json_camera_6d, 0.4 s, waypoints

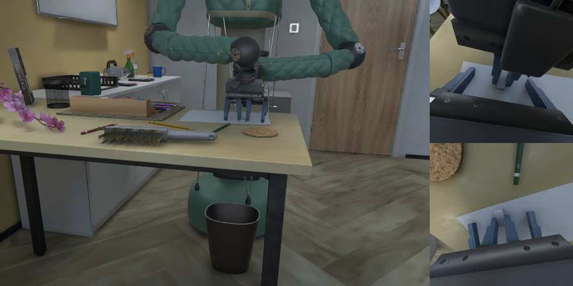R 94 -87 1048, 2 87 49, -98 -7 17, 16. L 96 -85 1051, -16 83 -53, -98 -7 17, 109. Base. Camera 958, 2 -96 -27
{"right": {"position": [0.094, -0.087, 1.048], "rotation": [-0.186, 0.490, -0.852, -0.982, -0.072, 0.173], "gripper": 0.016}, "left": {"position": [0.096, -0.085, 1.051], "rotation": [-0.104, -0.547, -0.830, -0.982, -0.074, 0.172], "gripper": 0.109}, "base": [0.000, 0.000, 0.000]}

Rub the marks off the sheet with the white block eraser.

{"right": {"position": [0.107, -0.084, 1.047], "rotation": [-0.187, 0.491, -0.851, -0.982, -0.074, 0.173], "gripper": 0.000}, "left": {"position": [0.096, -0.071, 1.056], "rotation": [-0.110, -0.526, -0.843, -0.982, -0.073, 0.173], "gripper": 0.110}, "base": [0.000, 0.000, 0.001]}
